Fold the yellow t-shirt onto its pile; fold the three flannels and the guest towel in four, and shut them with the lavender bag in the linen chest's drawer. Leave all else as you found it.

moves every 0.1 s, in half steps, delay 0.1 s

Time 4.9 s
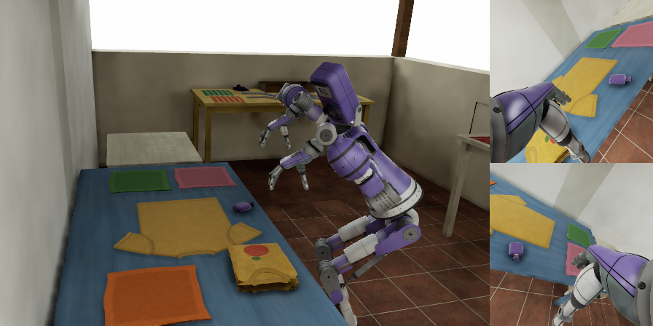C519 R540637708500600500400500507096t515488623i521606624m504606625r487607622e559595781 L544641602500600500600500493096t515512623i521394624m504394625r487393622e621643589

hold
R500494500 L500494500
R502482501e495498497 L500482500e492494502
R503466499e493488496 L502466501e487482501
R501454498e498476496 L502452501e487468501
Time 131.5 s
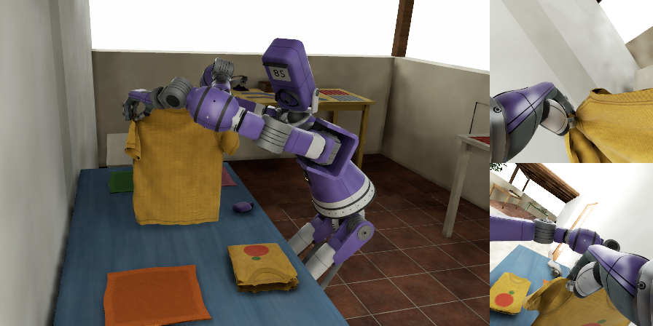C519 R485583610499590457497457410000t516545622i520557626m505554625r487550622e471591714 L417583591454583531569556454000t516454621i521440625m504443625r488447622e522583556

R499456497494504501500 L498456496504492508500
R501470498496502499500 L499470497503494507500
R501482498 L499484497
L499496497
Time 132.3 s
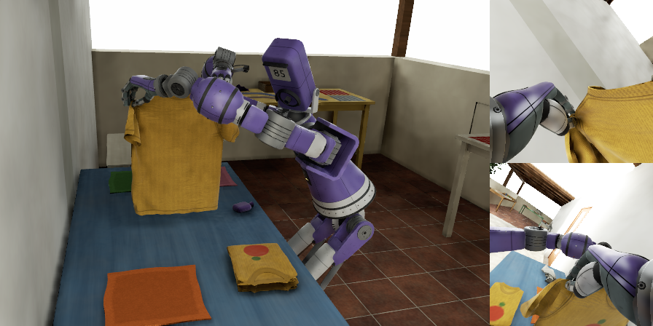C519 R485573609498588453495453412000t516545622i520557626m505553625r487550622e472586712 L416573590447579531568561460000t516454621i521440625m504443625r488447622e524580557

hold
hold
hold
hold
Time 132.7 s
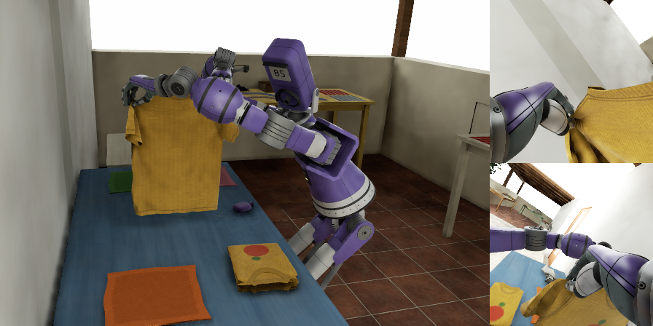C519 R485573609498588453495453412000t516545622i520557626m505553625r487550622e472586712 L416573590447579531568561460000t516454621i521440625m504443625r488447622e524580557

hold
hold
hold
hold
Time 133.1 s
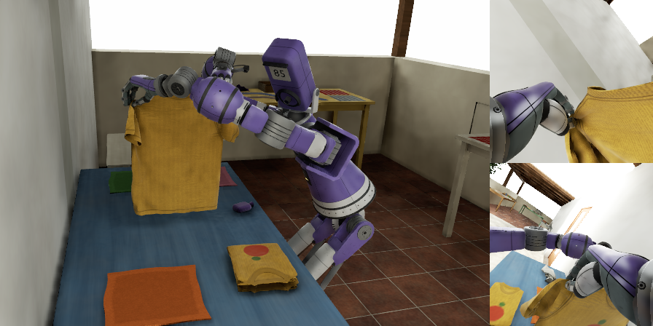C519 R485573609498588453495453412000t516545622i520557626m505553625r487550622e472586712 L416573590447579531568561460000t516454621i521440625m504443625r488447622e524580557

hold
hold
hold
R501500498 L499500497
R504500483 L504500483
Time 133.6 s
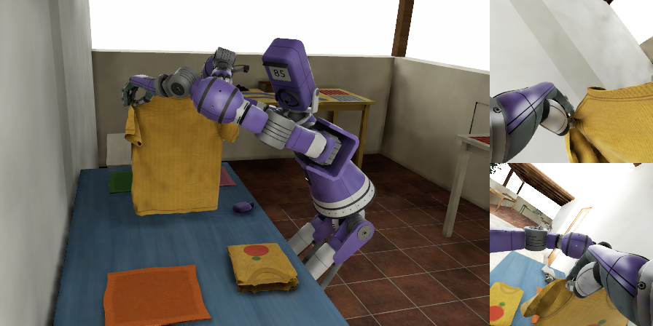C519 R485573609498588453495453412000t516545622i520557626m505553625r487550622e472586711 L416573590447579531568561460000t516454621i521440625m504443625r488447622e524580557

R509500465 L510502466
R517502446499502502500 L517502446
R520502434 L520502434
R522502428 L522502428502500501500e518508483
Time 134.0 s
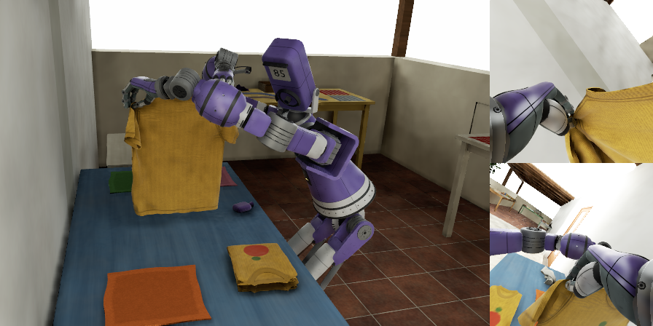C519 R488573599497588453495453412000t516545622i520557626m505553625r487550622e473584703 L419573580447579531568561460000t516454621i521440625m504443625r488447622e526582554

R520504430e512480443 L520506430
R518508437 L519506438
R515508448 L517508449
R512510460 L514512461
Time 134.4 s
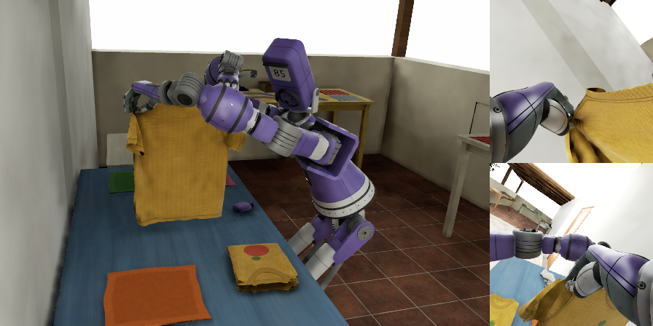C519 R492574585497588453495453412000t516545622i520557626m505553625r487550622e475581692 L423575567447579531568562461000t516454621i521440625m504443625r488447622e529584551

R509510472 L511510473
R506516487 L508514488
R504522498502500501500 L506522499498500499500
R502536508 L502538508498500496500
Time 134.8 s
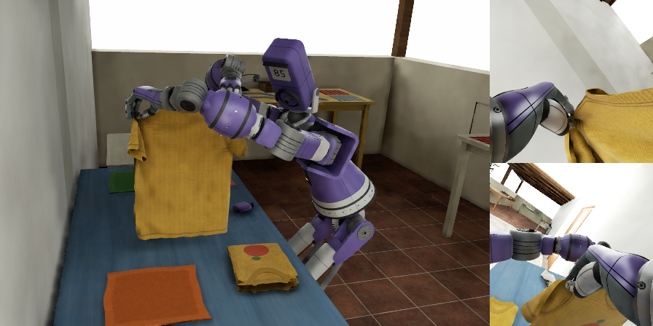C519 R493577582497588453495453412000t516545622i520557626m505553625r487550622e475581689 L425577563447579531568562461000t516454621i521440625m504443625r488447622e530586549

R501552517503500499500 L499550516496502495500
R499562523506500499500 L497560522496502495500
R498564525507500500500e487526530 L497564527497502493500
R498558525507500500500e490520529 L496560528497502493500e504512493
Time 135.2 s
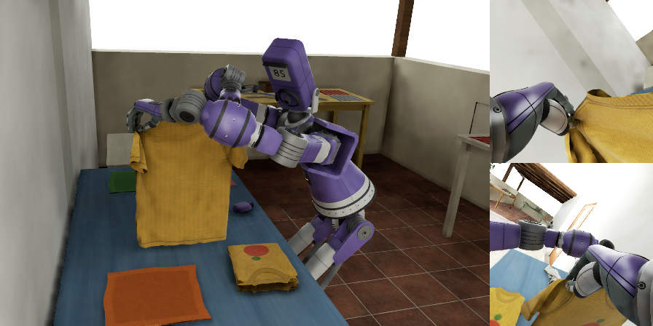C519 R493590586497590456495456410000t516545622i520557626m505553625r487550622e472588694 L425590568451582530570558458000t516454621i521440625m504443625r488447622e533591546

R497552527508500498500 L494552527496502492500
R494548530508500498500 L494548530496502492500
R492548531510500499500 L492548533496504492500
R492544531510498499500 L491544535496504492500
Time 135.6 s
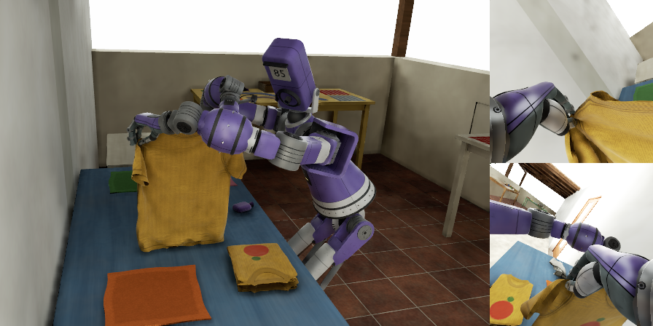C519 R492601592497592461495461408000t516545622i520557626m505553625r487550622e471593700 L424601574456585528572552455000t516454621i521440625m504443625r488447622e532593546

R491544535513498499500 L490544537496504492500
R491544539513498499500 L488542540494504491500
R491542539514498500500 L488542543494504491500
R491542539514500500500 L488542543494504491500e481498514
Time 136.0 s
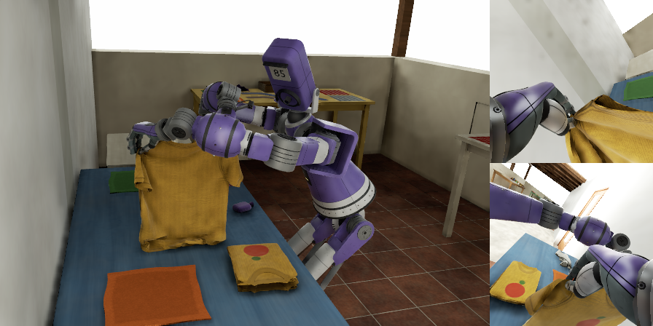C519 R490610601498595470496470405000t516545622i520557626m505554625r487550622e470597706 L422610582462589526574546451000t516454621i521440625m504443625r488447622e528594548

R491540539514500500500 L488540543496504492500e480496516
R490540541513498499500 L487540544496506492500e475496519
R488540543513498499500e500510536 L487540544494506491500e475504519
R490540541513498499500 L488538543493504493500e475500519
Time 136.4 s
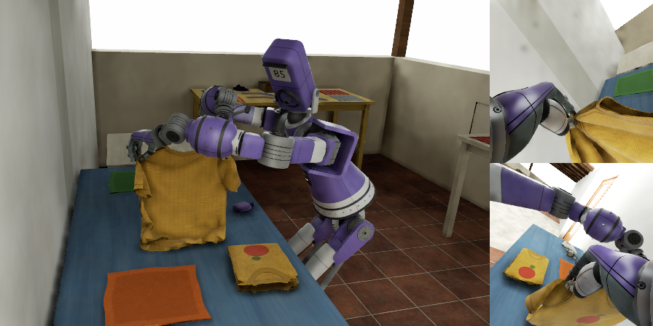C519 R488619609499598479496479402000t516545622i520557626m505554625r487550622e470599712 L420619591468592523575539446000t516454621i521440625m504443625r488447622e523594552

R490542541513498499500 L488542543494504494500
R490542541512498501500 L488542543494504494500
R489540538510498499500 L490540541496504492500
R491542539510498499500 L488540543496504492500
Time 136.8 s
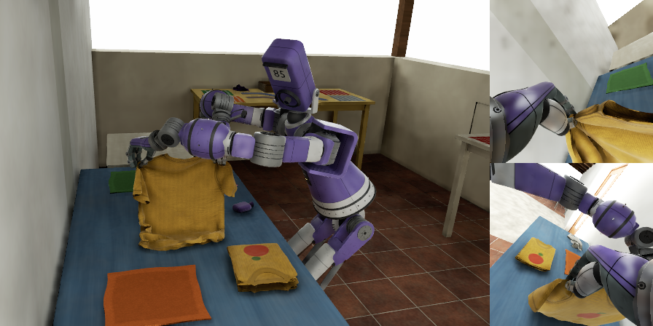C519 R486628618500599487498487401000t516545622i520557626m505554625r487550622e470603719 L418628600474594521575533443000t516455621i521440625m504443625r488447622e518595556

R491542539510500499500 L488542540494504494500
R489540538509500501500 L488542540494504494500
R489540538509498501500 L490540541496502495500
R491540539510498499500 L490540541496502495500
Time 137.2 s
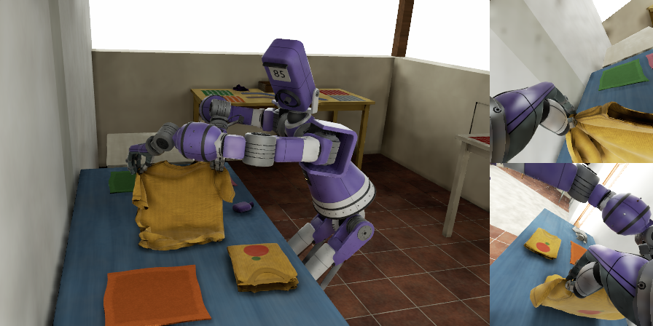C519 R483637627499600493499493400000t516545622i520557626m505554625r487550622e472607726 L415637609479596518575528440000t516455621i521440625m504443625r488447622e512597562

R491540539510500499500m500493496 L490540541496504495500e476504529
R491542539509500501500 L488540543494504494500
R491542539509498501500 L487540542494504494500
R490542541508498498500 L488542543494504494500
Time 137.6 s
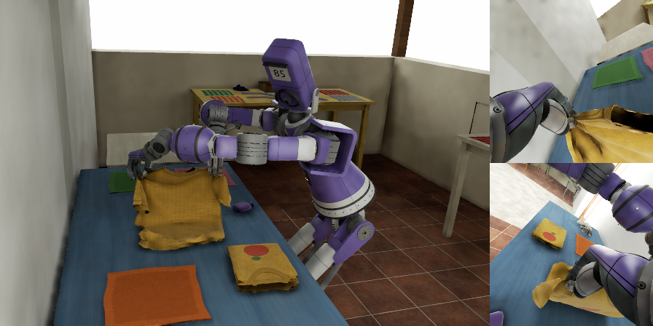C519 R482646636499600500499500400000t516545622i519557626m504554625r487550622e474611733 L413645618483597515574522437000t516455621i521440625m504443625r488447622e507599569

R488540540507500500500e514508536 L490540541495504497500
R490540541507500500500 L488538543495502497500
R490538541507498500500 L488540543496502495500
R490536537507498500500 L488536540496504495500
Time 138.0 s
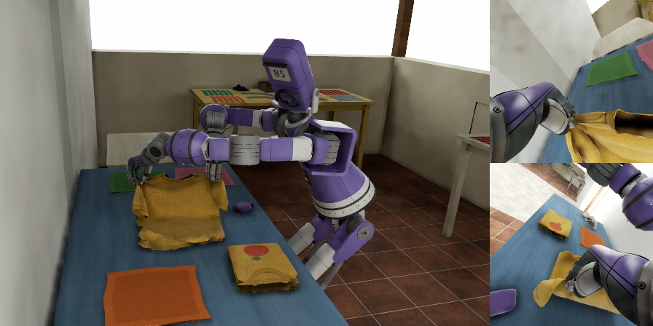C519 R480653643500600505500505400000t516545622i519557626m504554625r487550622e476612738 L411653625486598512573518435000t516455622i521440625m504443625r488447622e503602575

R491534532507498500500 L490534534495504497500
R492526526 L492524526497502498500
R495516518 L495516518
R498508511502500501500 L498508511
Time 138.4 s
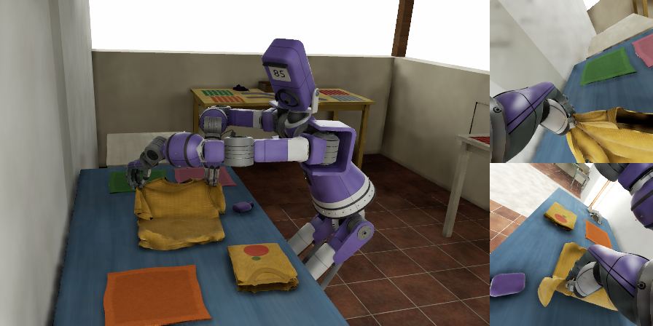C519 R478659650500600508501508400000t516545622i519557626m504554625r487550622e479615743 L410659632490599510572514433000t516455622i521440625m504443625r488447622e499606583

L499504504
hold
hold
hold
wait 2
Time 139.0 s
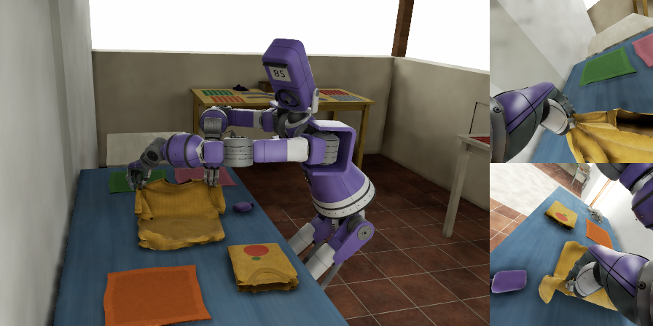C519 R478660651499600509501509400000t516545622i519557626m504554625r487550622e480616744 L409660633489599510572515433000t516455622i521440625m504443625r488447622e499607584

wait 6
R503492492498500499500 L501490491
R504482483496502499500 L503480481502498501500
R504468472496502499500 L506470470502498504500e514476471
R507460464496502499500 L508462462504496505500
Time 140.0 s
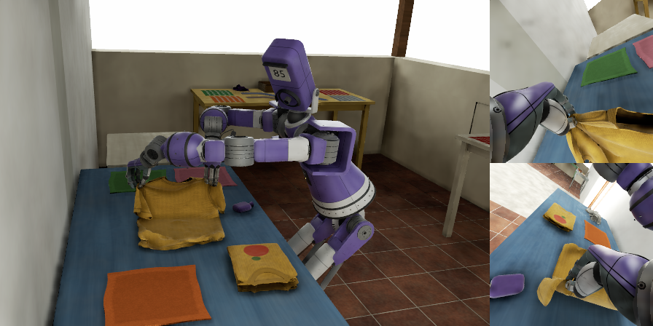C519 R478657649500600507500507400000t516545622i519557626m504554625r487550622e479615743 L410657631489599511573516433000t516455622i521440625m504443625r488447622e499605582

R510454456493500500500 L511452454506496506500
R512448453490500501500 L512450450507494507500
R510446452490502501500 L510448449507494507500
R510448452491502499500e484472458 L510448449507494507500
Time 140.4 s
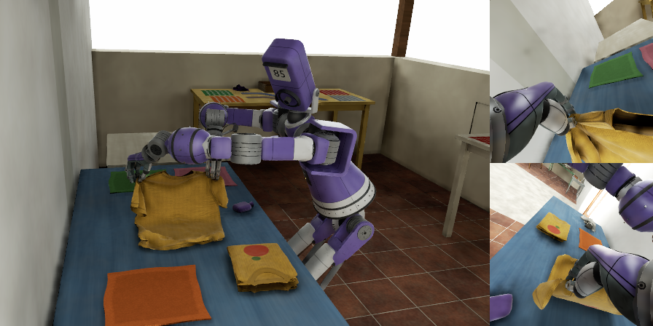C519 R480646638500600501500501400000t516545622i519557626m504554625r487550622e475611734 L412646620482597515574523437000t516455622i521440625m504443625r488447622e506600570

R512446450491502499500 L511446447507494507500
R510448452490502501500 L511448447506496506500
R510446452488502499500 L511446447504496508500
R510448452488500499500 L510448449506494509500
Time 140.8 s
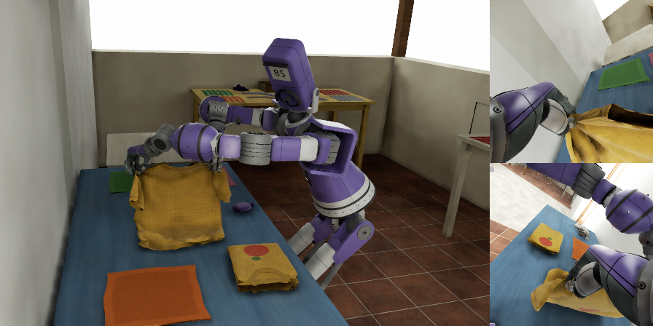C519 R482635627500600494498494400000t516545622i519557626m504554625r487550622e472606726 L414635609477596518575530441000t516455622i521440625m504443625r488447622e512597562

R510446449488502499500 L511446447506494509500e530484469
R510448449490502501500 L511448447507494507500e529482474
R509446451488502499500 L511446447506494509500
R510448452487502501500 L510450449506494509500
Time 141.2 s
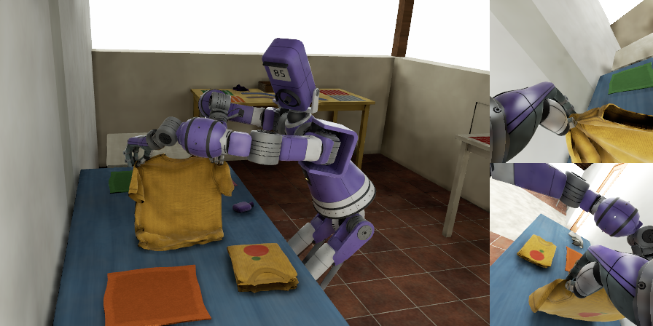C519 R484624616500599486497486401000t516545622i519557626m504554625r487550622e470601717 L416623598470593521576537446000t516455621i521440625m504443625r488447622e519594556

R510444452487502501500e498470463 L510446449508494510500
R510446452487502501500e501470467 L511448447508494510500
R509448451486502500500 L510448449506494509500
R509450451486502500500 L510448449505494511500
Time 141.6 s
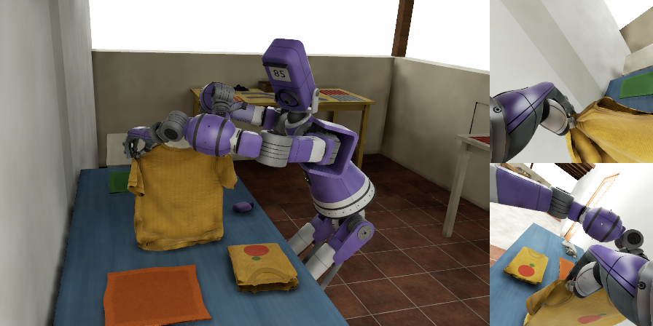C519 R486612605499597477496477403000t516545622i519557626m504553625r487550622e470595709 L418612587462589524575545452000t516454621i521440625m504443625r488447622e524593551

R509450453486502500500 L510450449507494512500
R510448452484502502500 L511448447508494510500
R510448449484502502500 L511448447508494510500
R509448451487502501500 L510448449505494511500
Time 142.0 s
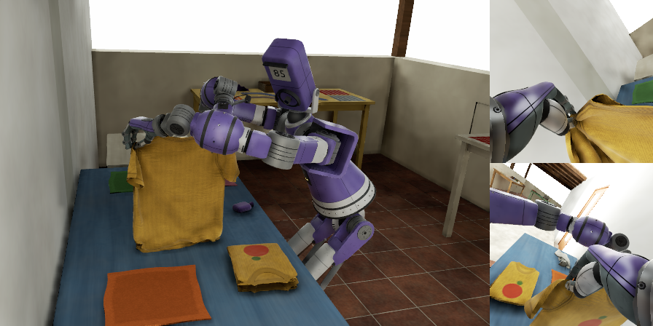C519 R488601594498594467495467406000t516545622i519557626m504553625r487550622e471592700 L420601576454585527573553457000t516454621i521440625m504443625r488447622e529593548

R509448451487502501500 L510450449505494511500
R509450451487502501500 L510450449505494511500e516492494
R510452449487500501500 L511452447505494511500e511488495
R510452449490500501500e516474458 L509452446505494511500e511490498
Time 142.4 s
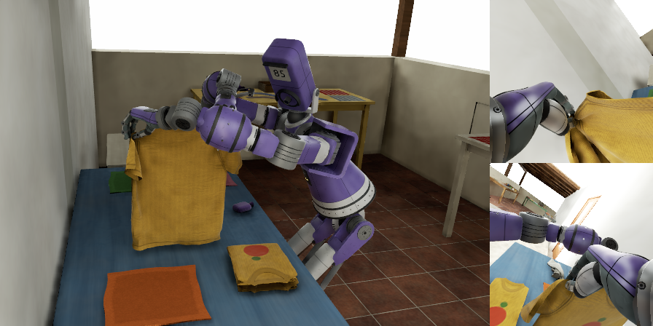C519 R490591585498592460494460409000t516545622i519557626m504553625r487550622e472588693 L421591566447580528571559462000t516454621i521440625m504443625r488447622e531592547

R508454452490500501500e517476461 L509456451505494511500
R507460457492500502500e517478463 L507462457504494508500
R505470467494500501500 L506470466503496507500
R504478476496500499500 L504478476502498504500
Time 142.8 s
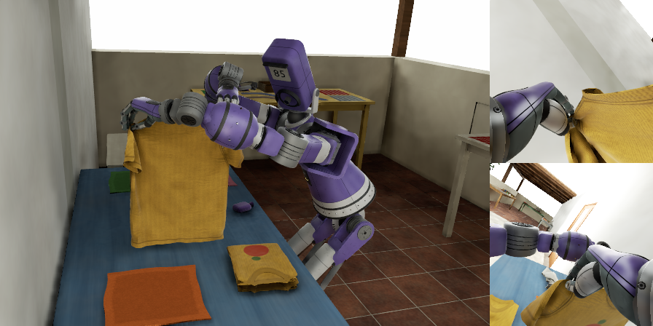C519 R491582575497589454495454411000t516545622i519557626m504553625r487550622e476583684 L423582556441576529568565467000t516454621i521440625m504443625r488447622e532590546

R503488488 L502490487
R501496496
L500500500499500502500
L499500502
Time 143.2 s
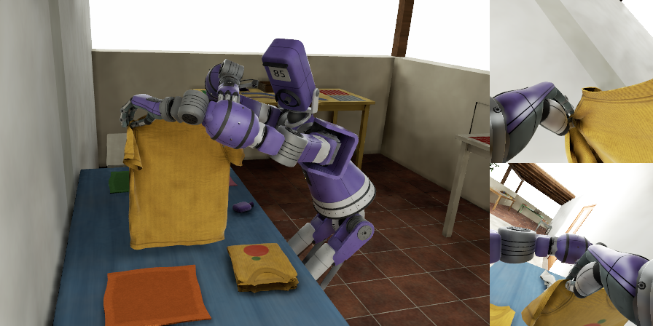C519 R492580572498588453495453412000t516545622i519557626m504553625r487550622e477582681 L423580554440575529568566468000t516454621i521440625m504443625r488447622e532589547

hold
hold
hold
hold
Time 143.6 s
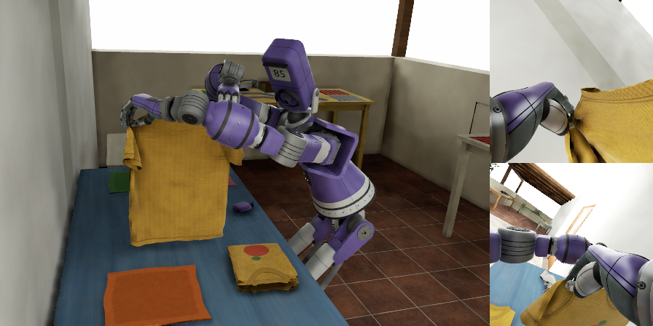C519 R492580572498588453495453412000t516545622i519557626m504553625r487550622e477582681 L423580554440575529567567467000t516454621i521440625m504443625r488447622e532590547

hold
hold
hold
hold
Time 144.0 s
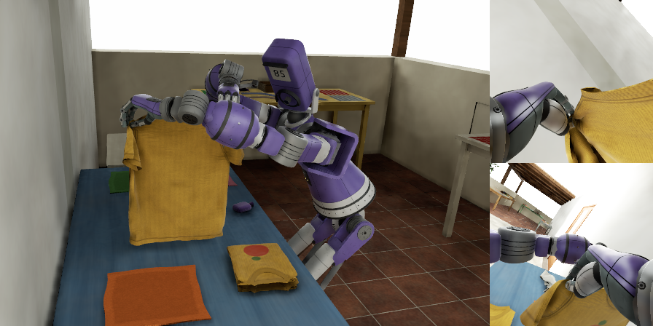C519 R492580572498588453495453412000t516545622i519557626m504553625r487550622e477582681 L423580554440575529567567467000t516454621i521440625m504443625r488447622e532590547

hold
hold
hold
hold
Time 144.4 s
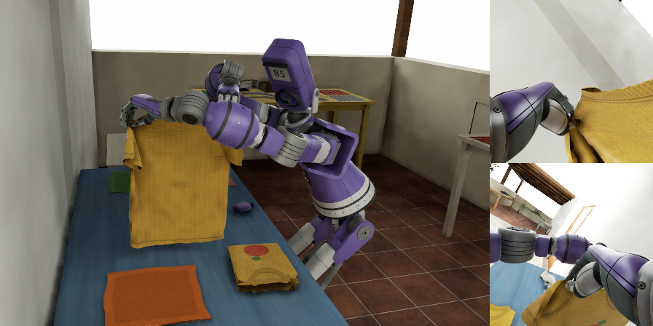C519 R492580572498588453495453412000t516545622i519557626m504553625r487550622e477582681 L423580554440575529567567467000t516454621i521440625m504443625r488447622e532590547

hold
hold
hold
hold
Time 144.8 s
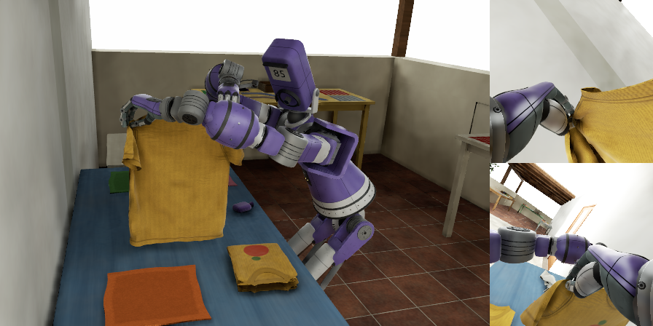C519 R492580572498588453495453412000t516545622i519557626m504553625r487550622e477582681 L423580554440575529567567467000t516454621i521440625m504443625r488447622e532590547

R499506509 L497504508
R497512519 L495510518
R492516531 L492518531501500498500
R489520538502500501500 L492524538
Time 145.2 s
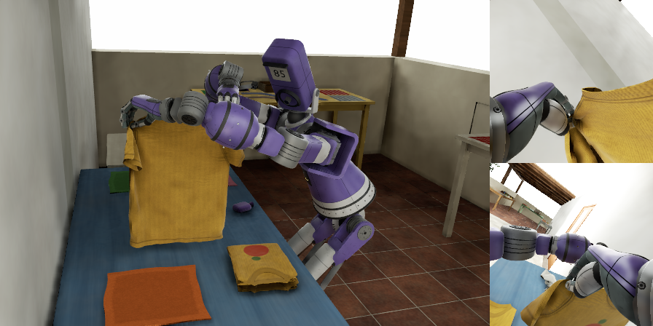C519 R491582576497588453495453412000t516545622i519557626m504553625r487550622e475584685 L422582557440575529567566468000t516454621i521440625m504443625r488447622e532591546

R488526547 L489528546
R487530552504500501500 L488528550498500499500
R486530553 L486530553499502497500
R485530555506500499500e489516553 L485530555499502497500e495496504
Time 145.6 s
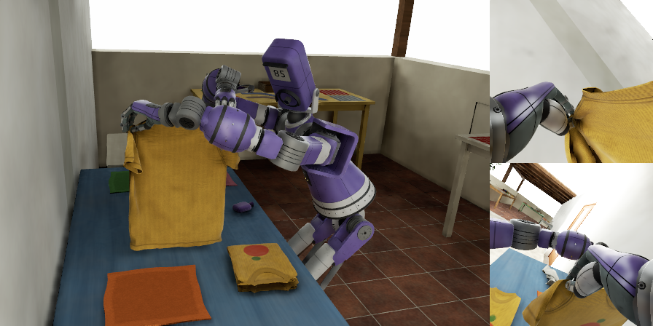C519 R489587585497589455495454411000t516545622i519557626m504553625r487550622e473587692 L420587566441576528568566467000t516454621i521440625m504443625r488447622e533592545

R486530553506500499500e491514557 L483530554498502496500
R486530553506500499500 L485528555498502496500
R486532550506500499500 L485530552498502496500
R486532550507500500500 L485532552498502496500
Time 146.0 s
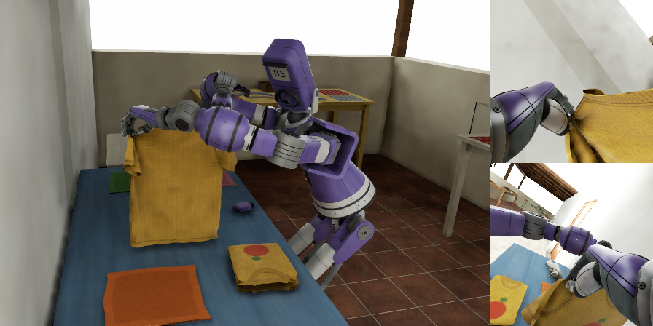C519 R485595598497591458495458410000t516545622i519557626m504553625r487550622e470592706 L417594579444578528569563465000t516454621i521440625m504443625r488447622e530592547

R487534549507500500500 L484534549499502494500
R487536549506500499500 L487536549499502494500
R487538544506500499500 L488538547496502495500
R487540544507498500500 L486540546496502495500
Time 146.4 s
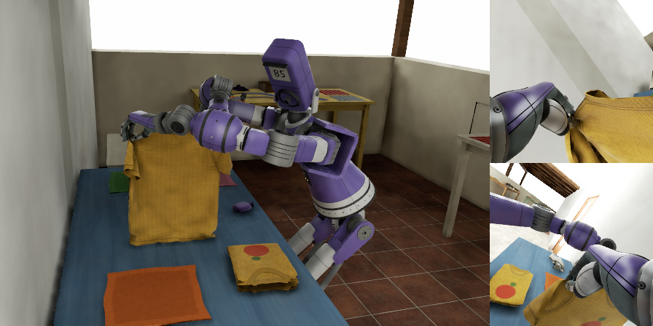C519 R482602608498592461494461408000t516545622i519557626m504553625r487550622e470598716 L414602589447580528571560463000t516454621i521440625m504443625r488447622e527592550

R489542546507498500500 L486542546498502496500e480496516
R487542544507500500500 L487542544498502496500e483496515
R488542543507500500500 L487542544498502496500e479498517
R490544541508498498500 L487542542496502495500
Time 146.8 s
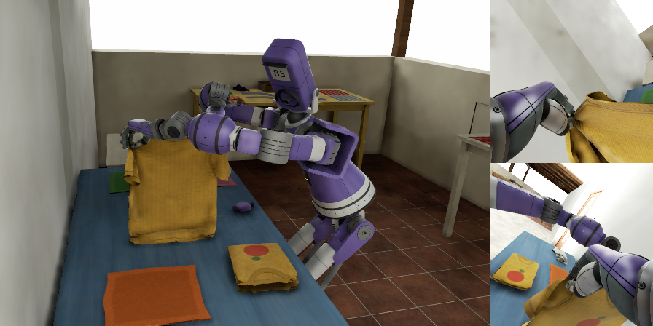C519 R480611617498594466495466406000t516545622i519557626m504553625r487550622e472603725 L412611599450582527572557461000t516454621i521440625m504443625r488447622e522591553

R488546543508498498500 L487546544497502493500
R488544543507498500500 L487544544
R488546543507498500500e514520543 L487548544498502496500
R490544541507498500500e516516542 L487546542498502496500
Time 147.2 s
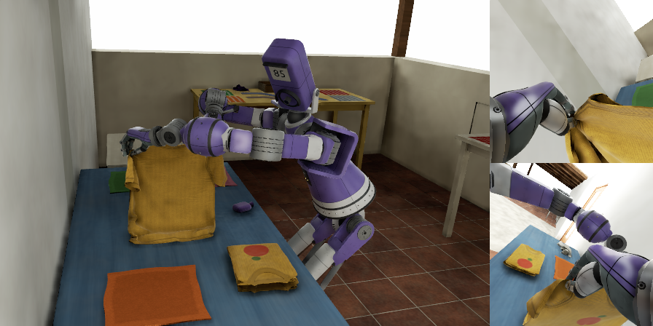C519 R478621627499596471497471404000t516545622i519557626m504553625r487550622e474608733 L409621608454585526574553459000t516454621i521440625m504443625r488447622e517592558

R488546540507498500500e517518540 L487546542498502496500
R488544540507498500500 L488544540498500496500
R490544541 L488542540498500496500
R488546543506500499500 L488544543
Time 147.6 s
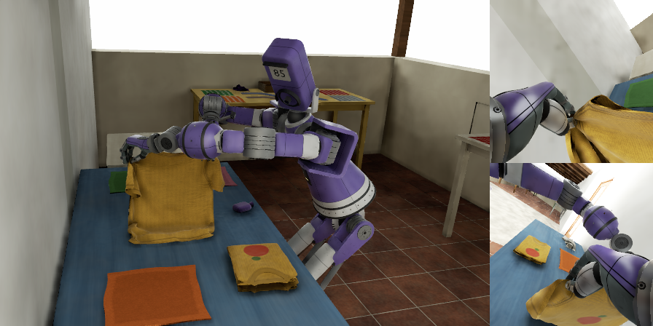C519 R475631635499597475498475403000t516545622i519557626m504553625r487550622e478612742 L407630617457586525575550457000t516454621i521440625m504443625r488447622e512592563

R488544543504498501500 L487544544498502499500
R488544543504498501500 L487544544498502499500
R488546543504498501500 L488546543499500497500
R488546543506498499500 L487544542498500499500
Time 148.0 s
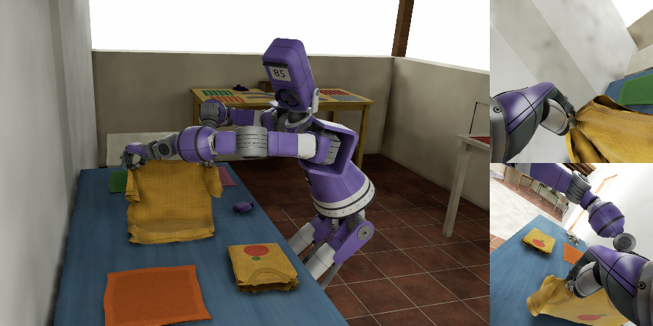C519 R473639643499597478499478403000t516545622i519557626m504553625r487550622e482616748 L404639625458587525575549456000t516454621i521440625m504443625r488447622e508594569

R490544541 L487544542498500499500
R488544540504500501500 L488546540498500499500
R490544541504498501500 L488546540498502499500
R490546541 L487546542499502497500
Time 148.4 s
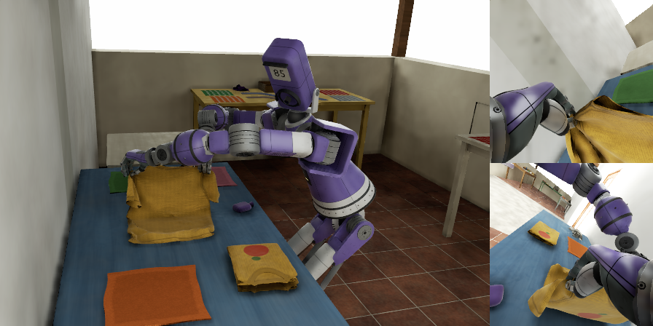C519 R471650653500598481500481402000t516545622i519557626m504553625r487550622e489620756 L402650635459588524576548455000t516454621i521440625m504443625r488447622e502597579

R487546542503498499500 L487546542499500497500
R487544542 L488544543
R490544541 L490544541498500499500
R490544541502500501500e527498525 L488544540
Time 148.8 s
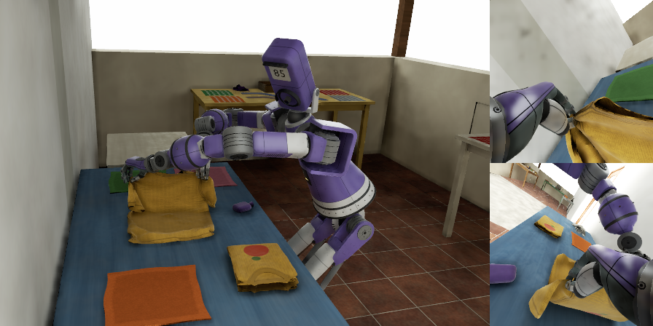C519 R468660662500598482501482402000t516545622i519557626m504554625r487550622e495622762 L400659644461589524576546455000t516454621i521440625m504443625r488447622e497602588

R490546541 L487544542498500499500
R488546543 L486544543
R490546544 L486544543
R488544543 L487542542
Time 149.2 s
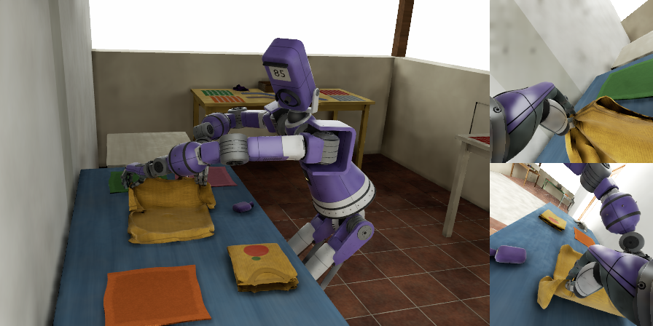C519 R466669671500598482501482402000t516545622i519557626m504554625r487550622e501622766 L397669653461589524576545454000t516454621i521440625m504443625r488447622e495612597

R488544543 L488542543
R490544541 L487540542498500499500
R491542539 L486538539
R491536535 L488534533
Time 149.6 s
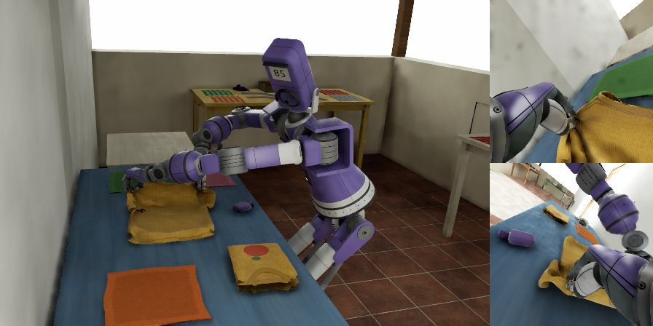C519 R464678680500598482501482402000t516545622i519557626m504554625r487550622e505622769 L394677662462590523577544454000t516454621i521440625m504443625r488447622e495625609

R491530528 L489526527
R494520520 L495522518
R498510511 L499516509
hold
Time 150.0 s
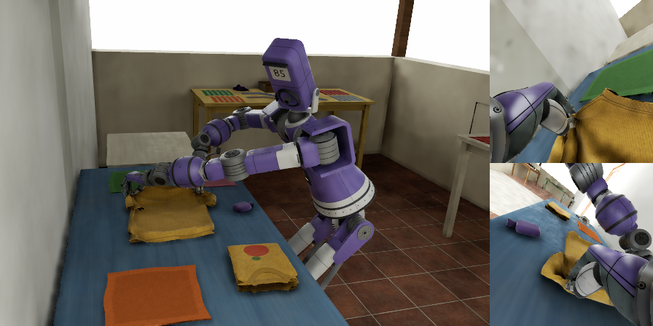C519 R462683684500598482501482402000t516545622i519557626m504553625r487550622e506623770 L393682666462590523577544454000t516454621i521440625m504443625r488447622e497630620

hold
hold
hold
hold
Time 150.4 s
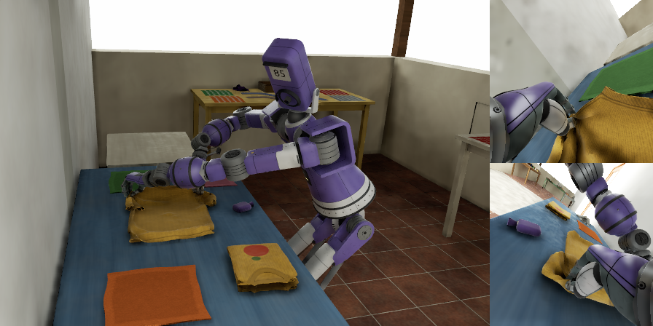C519 R462683685500598483501483402000t516545622i519557626m504554625r487550622e507623770 L393682666462590523577544454000t516454621i521440625m504443625r488447622e497631622

hold
hold
hold
hold
